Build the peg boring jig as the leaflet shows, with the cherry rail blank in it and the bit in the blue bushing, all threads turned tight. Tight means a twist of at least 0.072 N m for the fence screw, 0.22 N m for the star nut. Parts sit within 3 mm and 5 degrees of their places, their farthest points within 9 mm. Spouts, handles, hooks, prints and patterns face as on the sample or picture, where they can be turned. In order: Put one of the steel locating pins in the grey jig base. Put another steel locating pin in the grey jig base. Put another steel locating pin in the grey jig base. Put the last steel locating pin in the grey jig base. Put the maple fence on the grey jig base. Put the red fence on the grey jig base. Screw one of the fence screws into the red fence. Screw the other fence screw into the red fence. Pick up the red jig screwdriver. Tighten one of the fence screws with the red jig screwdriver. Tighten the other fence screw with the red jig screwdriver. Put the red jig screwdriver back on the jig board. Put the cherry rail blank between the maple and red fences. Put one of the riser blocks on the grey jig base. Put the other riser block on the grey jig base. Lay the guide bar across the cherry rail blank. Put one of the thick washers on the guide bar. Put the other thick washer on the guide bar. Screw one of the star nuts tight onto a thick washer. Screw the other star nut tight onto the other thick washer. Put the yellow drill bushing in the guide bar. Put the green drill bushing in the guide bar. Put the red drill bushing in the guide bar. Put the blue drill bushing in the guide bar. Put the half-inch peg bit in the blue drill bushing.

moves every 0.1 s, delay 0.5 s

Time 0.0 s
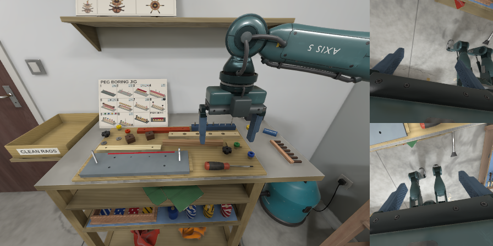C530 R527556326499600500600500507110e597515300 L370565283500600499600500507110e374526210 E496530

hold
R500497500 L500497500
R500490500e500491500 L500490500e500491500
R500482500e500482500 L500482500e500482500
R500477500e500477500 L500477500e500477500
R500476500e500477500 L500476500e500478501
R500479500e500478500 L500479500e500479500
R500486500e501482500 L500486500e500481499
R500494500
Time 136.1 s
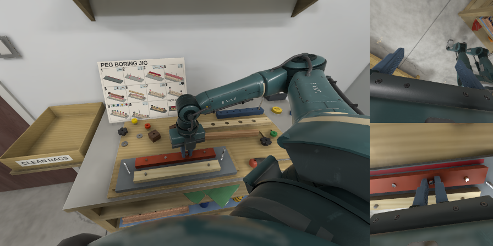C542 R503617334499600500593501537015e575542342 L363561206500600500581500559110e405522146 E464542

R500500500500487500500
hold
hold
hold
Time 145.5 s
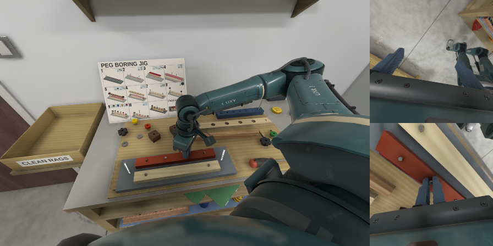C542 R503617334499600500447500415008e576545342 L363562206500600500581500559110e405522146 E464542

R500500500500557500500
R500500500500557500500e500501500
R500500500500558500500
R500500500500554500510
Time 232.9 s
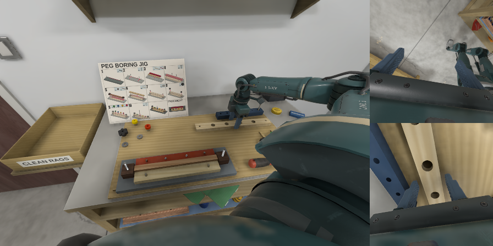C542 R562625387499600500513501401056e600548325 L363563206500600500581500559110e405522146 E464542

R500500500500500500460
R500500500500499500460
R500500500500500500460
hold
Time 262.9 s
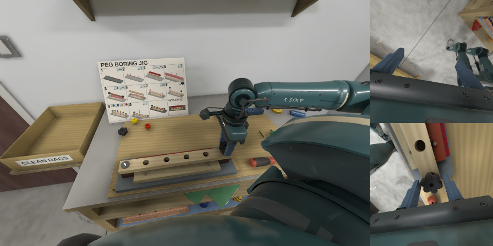C542 R536605333499600500494500600052e609544314 L363561206500600500581500559110e405523146 E464542

R500500500500444500500
R500500500500443500500
R500500500500443500500
R500500500500443500500
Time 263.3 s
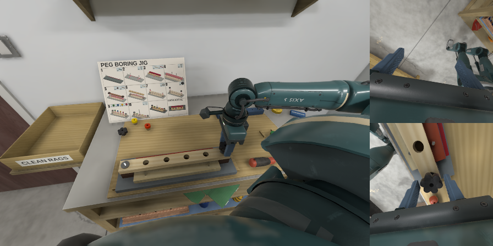C542 R536605333499600500493500600052e609544314 L363561206500600500581500559110e405523146 E464542

R500500500500443500500e500504500 Le500499500
R500500500500443500500
R500499500500443500500
R500500499500443500500
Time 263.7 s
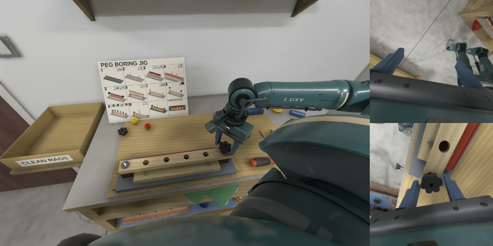C542 R536605333499600500423499564052e609544314 L363561206500600500581500559110e405523146 E464542

R500500500500443500500
R500500501500444500500
R500500500500444500500
R500500500500443500500
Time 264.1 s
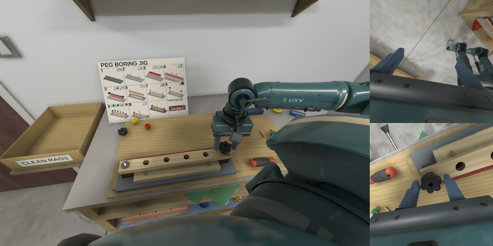C542 R536605333499600500401499487052e609545314 L363561206500600500581500559110e405523146 E464542

R500500500500443500500
R500500500500443500500
R500500500500443500500
R500500500500443500500
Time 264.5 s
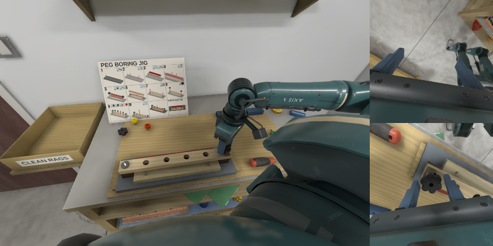C542 R536605333500600500442500418052e609544314 L363561206500600500581500559110e405523146 E464542

R500500500500443500500
R500500500500443500500
R500500500500443500500e500503500
R500500500500443500500 Le500500500
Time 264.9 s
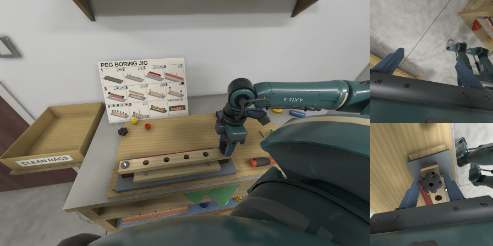C542 R536605333500600500521501402052e609544315 L363561206500600500581500559110e405522146 E464542

R500500500499444500500
R500500500500444500500e500501501
R500500500500443500500
R500500500500446500500
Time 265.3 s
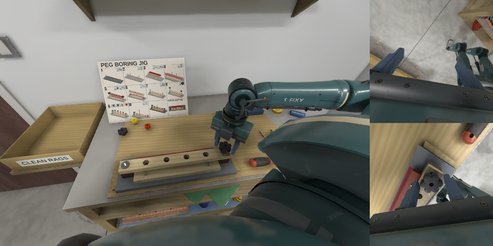C542 R536605333499600501586501450052e609543314 L363561206500600500581500559110e405522146 E464542

R500500500500466500500
R500500500500487500500
hold
R500500500500500499460
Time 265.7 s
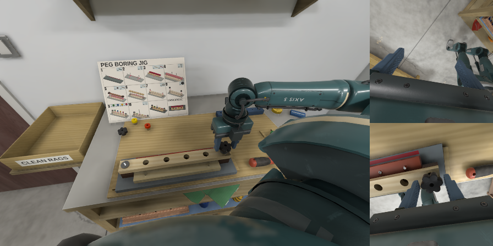C542 R536604333499600501596501529052e609543314 L363561206500600500581500559110e405522146 E464542

R500500500500501500460
R500500500500501500460
R500500500500500500460
hold
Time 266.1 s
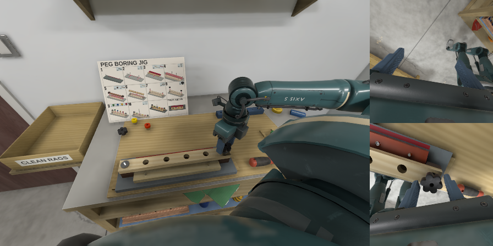C542 R536604333499600500576501565052e609543314 L363561206500600500581500559110e405522146 E464542

hold
R500500500500523500500
R500500500500546500500
R500500499500556500500
